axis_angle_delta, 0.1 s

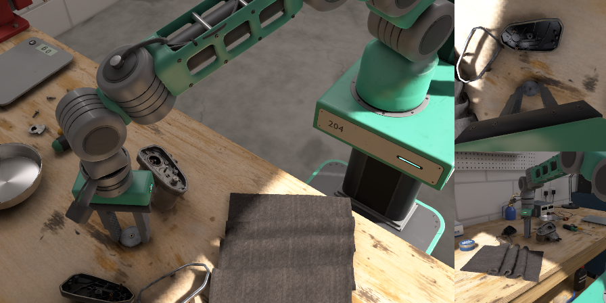R 636 -189 20, 0 0 -100, 57 -82 0, 40. Camera 832 215 682, -50 -44 -75, -63 77 -3

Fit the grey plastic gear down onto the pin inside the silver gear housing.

position: 0.0 0.0 0.4; rotation: -0.47 -0.85 -0.23 0.1; gripper: 3.2
